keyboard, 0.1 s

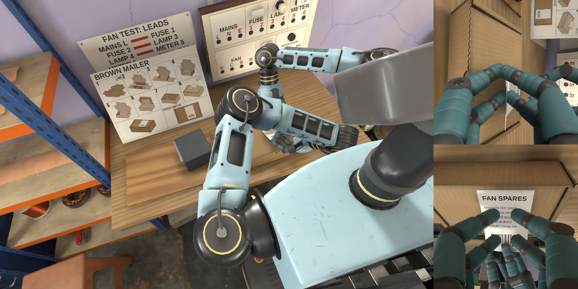R 121 663 552, 8 90 -42, 96 5 28, 12, tips 18 -14 131, 19 14 131, -19 14 131, -19 -14 131. L 130 667 468, -64 57 51, -21 -77 61, 0, tips 19 -1 128, 19 -8 132, -19 -3 130, -19 6 130. Base. Camera 1559, -10 82 56, 99 12 0

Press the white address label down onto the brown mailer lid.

R> a1 f8 s4 x1
